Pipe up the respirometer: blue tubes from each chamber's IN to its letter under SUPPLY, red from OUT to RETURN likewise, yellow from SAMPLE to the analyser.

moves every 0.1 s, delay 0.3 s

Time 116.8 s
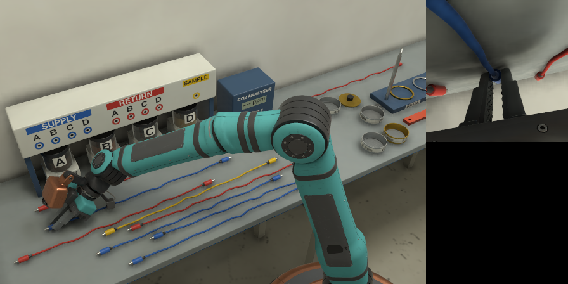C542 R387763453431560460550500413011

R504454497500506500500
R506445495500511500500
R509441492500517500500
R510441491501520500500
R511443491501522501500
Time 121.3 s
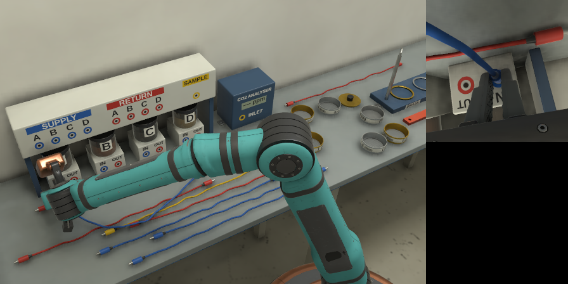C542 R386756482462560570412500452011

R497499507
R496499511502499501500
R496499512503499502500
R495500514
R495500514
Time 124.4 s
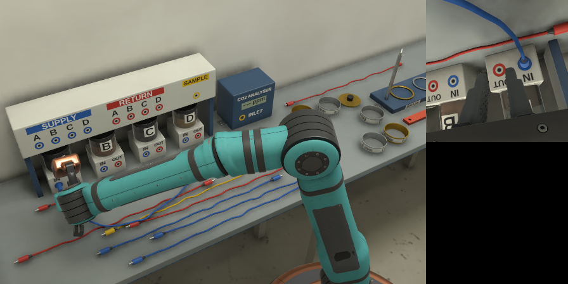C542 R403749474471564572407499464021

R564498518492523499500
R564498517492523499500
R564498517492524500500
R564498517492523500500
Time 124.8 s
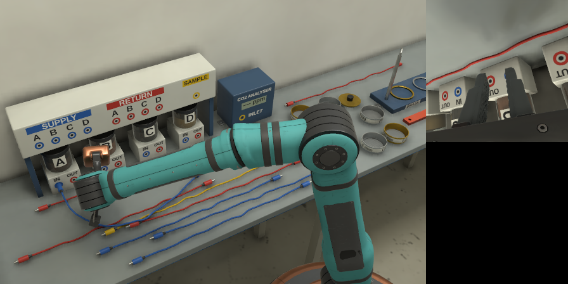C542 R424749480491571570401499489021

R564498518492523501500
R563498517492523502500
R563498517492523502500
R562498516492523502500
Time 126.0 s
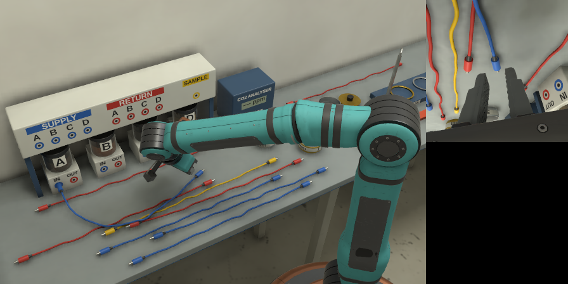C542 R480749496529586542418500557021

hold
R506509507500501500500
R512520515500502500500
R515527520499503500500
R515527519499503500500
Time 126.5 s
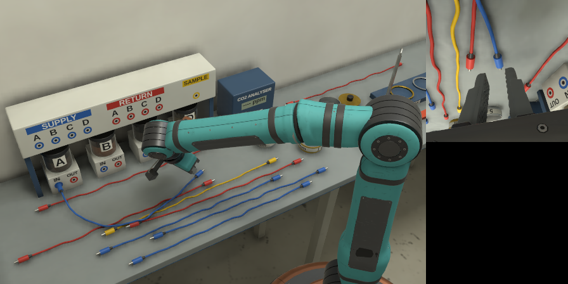C542 R481749496529586541419500558021

R512523514
R509519510
R506515506501501500500
R504512504
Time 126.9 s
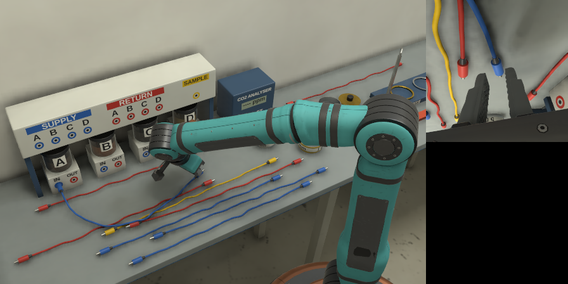C542 R485758503531587539421501561021

hold
R502502500500500501500
hold
R502499500500500501479
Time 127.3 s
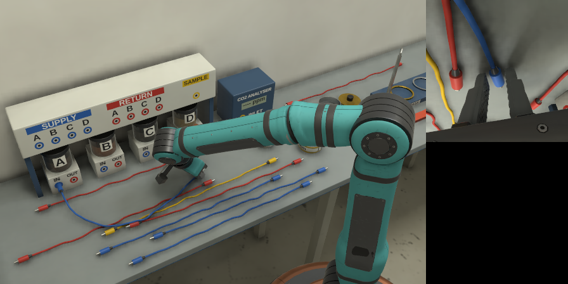C542 R487763505531586539421500561021

R501499500500500500500
hold
hold
hold
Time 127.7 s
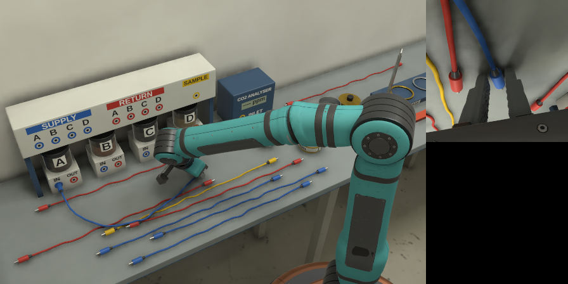C542 R487764505530587539421500562013

hold
R500486499
R498472498500499500500
R493455496500496500500
R486446494500492500500
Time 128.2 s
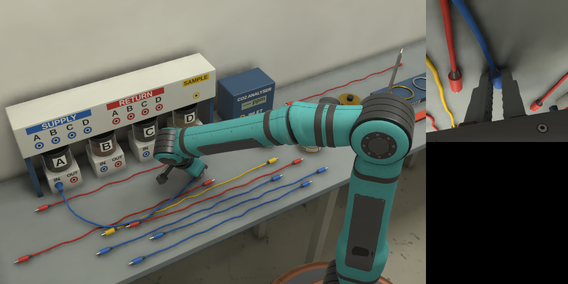C542 R487764505531587539421500561012

R479442492500488500500
R473440490500485500500
R469440488500484500500
R467440487500483500500
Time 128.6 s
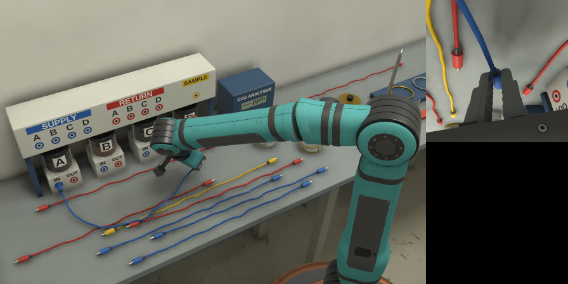C542 R485752504529587540419500558012

R466441487500483501500
R465442486500482501500
R461445485500482501500
R456449483500481500500
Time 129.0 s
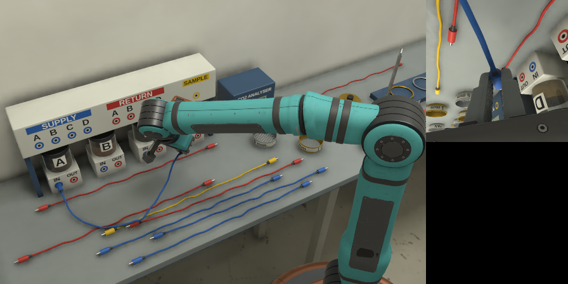C542 R475732501522587545410501543012

R450457481500480500500
R445464478500480500500
R441472477500480501500
R439479476500481501500
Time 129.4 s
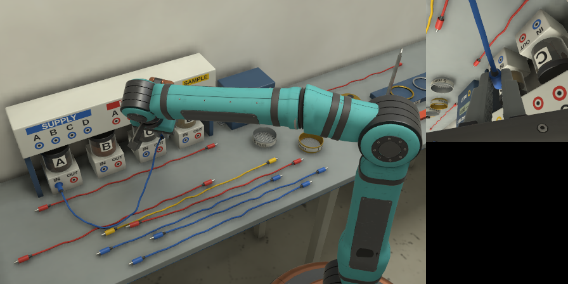C542 R461713496511587548403500522012

R437487475500481501500
R436494474500482501500
R435498474500482501500
R435500474500482501500
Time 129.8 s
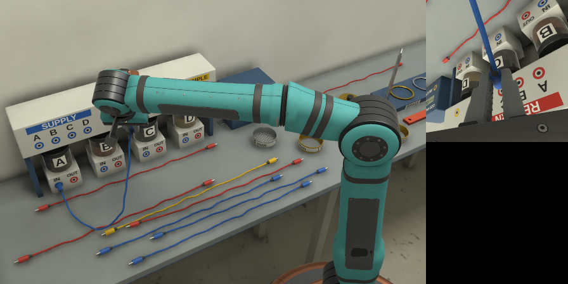C542 R442703488500587550400501499012

R435502474500482501500
R436504474500482501500
R438509475500483501500
R442514479500484501500
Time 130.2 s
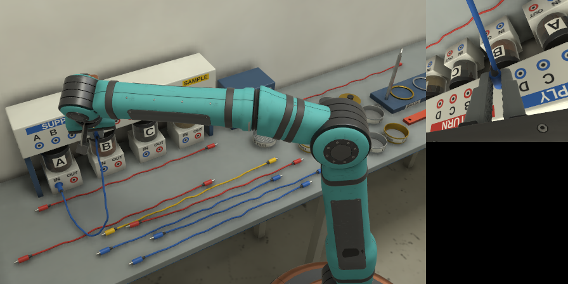C542 R419701479490587549402501478012

R452519489500487501500
R463522500500491501500
R475523511
R482521518500498501500
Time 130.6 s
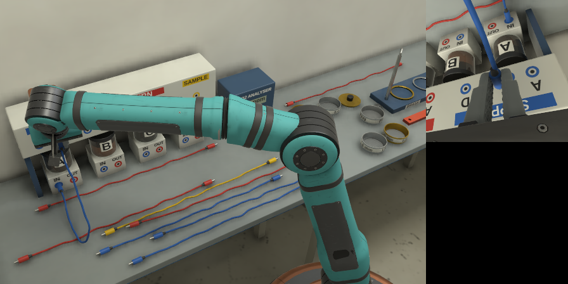C542 R398704470480587546409501459012

R487517519500499500500
R491511516
R495506510
hold
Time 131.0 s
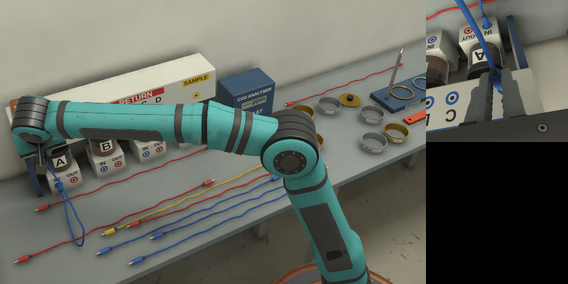C542 R387712472476587544412500452012

hold
hold
R501498502
R500498505
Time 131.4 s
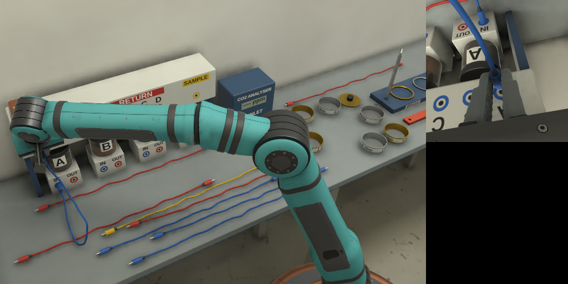C542 R384716477476587544413500451012

R498498507500500501500
R497498508
R497498508
R497498508
hold
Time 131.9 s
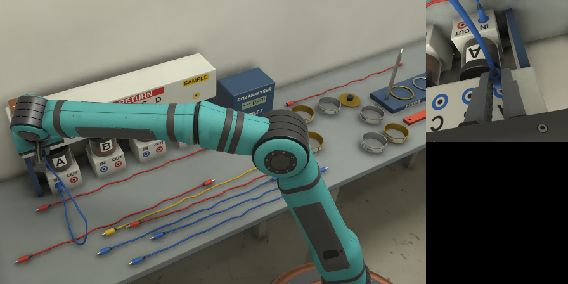C542 R384715478476587544413500451012

R499498505
hold
hold
R499499506
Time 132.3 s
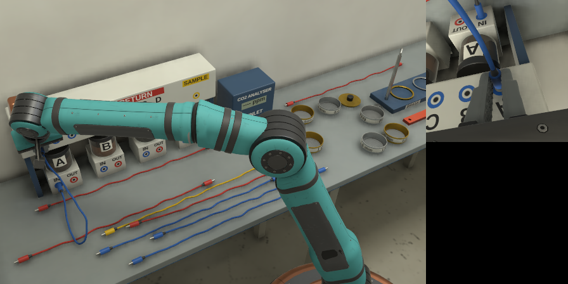C542 R383715480476587543413500451012

R498499510
R497499513502500501500
R496500515
hold
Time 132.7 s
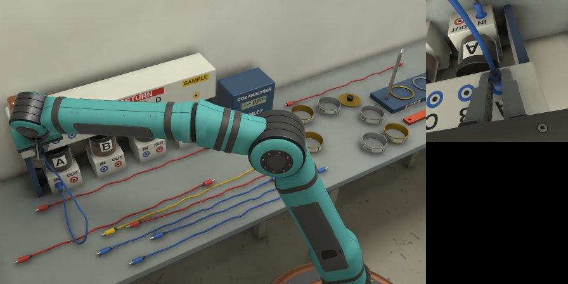C542 R382715480476587543413500451012

R498500511
hold
hold
R500499505
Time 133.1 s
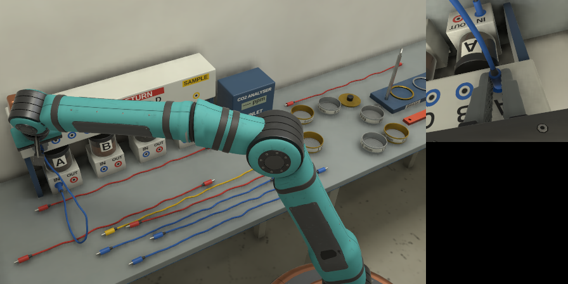C542 R382715481476587542413499451012

R501498500
R502498498502501501500
R503498497
R504498498
hold
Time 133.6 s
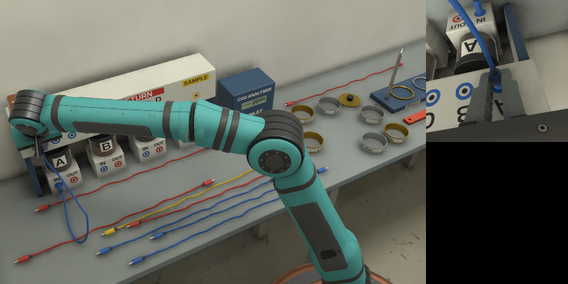C542 R382715481475587542413499451012

hold
R503498500500501499510
R503498500500501499509
R502498499
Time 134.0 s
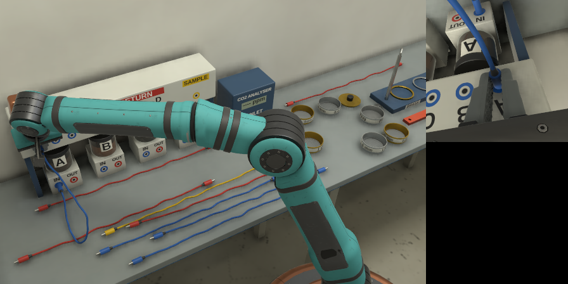C542 R382715481475586543413499451012

R502498497
R507493489
R512487479
R518482470500499500500
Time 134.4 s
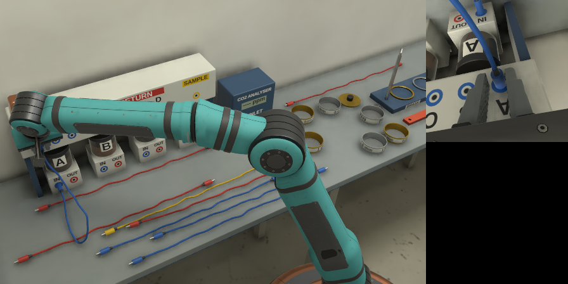C542 R382715481476587543413500451021

R522479465500498500500
R526479463500495500500
R530479464500491500500
R536479464500485500500
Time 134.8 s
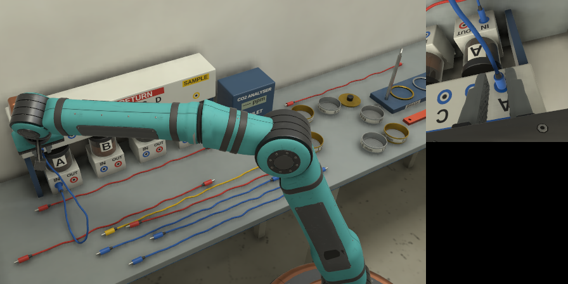C542 R386712474475587543413500451021

R542480465500481500500
R546482466500478500500
R548484469500477500500
R549487473499477500500
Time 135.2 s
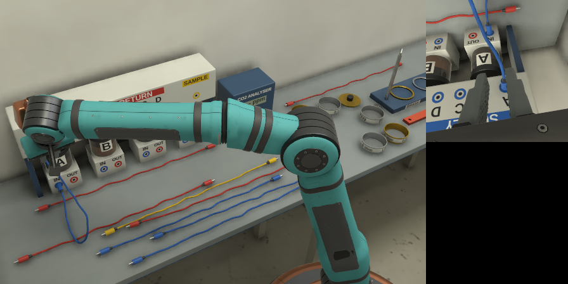C542 R396705462470587541419500441021

R551489478499477500500
R553493482499477500500
R554497487500477500500
R551506493500477500500
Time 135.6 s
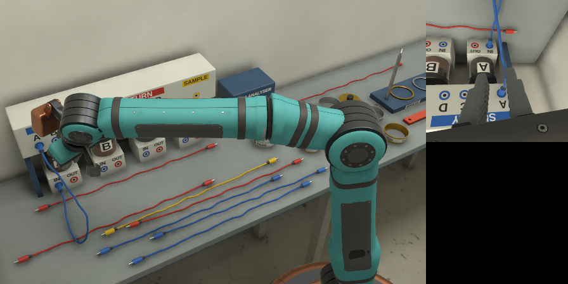C542 R412700452461587531438500422021

R545515498500477500500
R538525502499477500500
R533532504499477500500
R528538507500477500500
